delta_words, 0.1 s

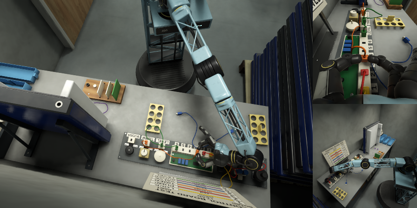R 196 1068 136, -82 54 20, 24 0 97, 13, tips 0 -20 157, 30 126 155, 0 16 160, -30 126 155. Base. Camera 1140, -3 93 37, 100 3 0

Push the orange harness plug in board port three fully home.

R down 2 close 13t500516490i500499501m500471481r500500501
